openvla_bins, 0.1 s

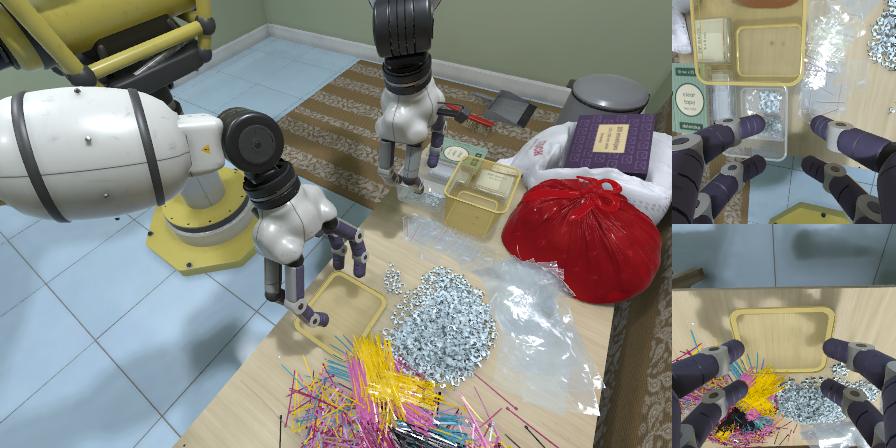R -13 128 665, 34 74 58, 59 -65 48, 100, tips 29 -63 235, 29 63 235, -29 63 235, -29 -63 235. L 189 -133 787, 25 53 81, -49 79 -37, 57, tips 29 46 235, 29 -37 235, -29 -37 235, -29 37 235. Camera 1080, -7 -64 -77

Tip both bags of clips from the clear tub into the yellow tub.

129 130 131 128 128 128 128 128 128 128 128 128 128 128 128 128 128 128 128 130 130 131 128 128 128 59 128 132 127 128 133 127 128 133 127 128 123 127
